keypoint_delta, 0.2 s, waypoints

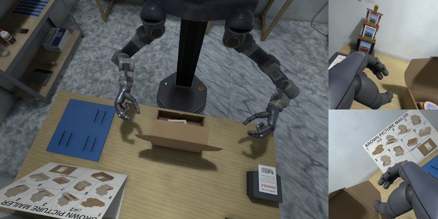R -152 650 250, 59 32 -74, -77 -4 -64, 32, tips 15 23 124, 24 71 126, 7 70 125, -10 40 66, -22 39 59. L 354 677 195, -86 47 -21, -13 20 97, 32, tips 15 -23 124, 24 -70 125, 6 -70 125, -10 -40 66, -21 -39 60. Base. Camera 1668, -2 92 39, 100 2 0

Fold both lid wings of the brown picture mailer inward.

R472518445523495530526499514t500500500i500500500m500500500r500500500 L482506489488477493501485485t500500500i500500500m500500500r500500500l500500500 B500500500
